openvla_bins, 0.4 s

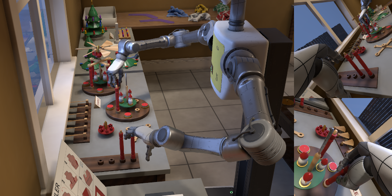R -173 -73 2020, 3 89 46, -68 36 -64, 10, tips 16 35 134, 26 61 136, 6 62 135, -11 46 60. L -28 197 1435, -27 66 70, 61 68 -41, 104, tips 9 10 133, 25 -112 135, 6 -113 135, -11 -113 131. Base. Camera 1015, -2 -89 -47

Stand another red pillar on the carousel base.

129 130 129 128 128 128 0 127 128 127 128 128 128 128 128 129 128 128 128 128 128 128 128 128 128 255 128 128 128 128 128 128 128 128 128 128 128 128 128 128 128
